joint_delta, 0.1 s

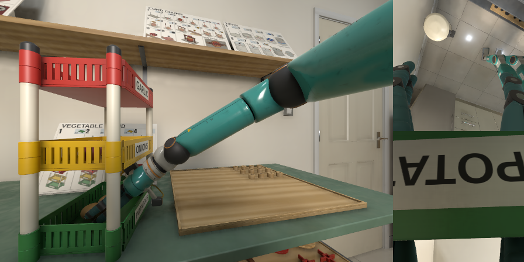R joints 94 56 -103 85 -33 13 33, 619 -84 894, 42 67 -62, -85 52 -1, 52, tips 0 -35 145, 12 34 146, -12 34 146. L joints 99 134 -74 115 -66 101 -84, 234 522 1116, 0 0 -100, 0 -100 0, 126, tips 0 75 145, 12 -74 147, -12 -74 147. Torso joints 467. Base. Head -36 0. Camera 180 -53 1089, 81 -59 0, -59 -81 0

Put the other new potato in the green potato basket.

R468528541526500487475501t500500500i500500500m500500500 L500500501501500500501500
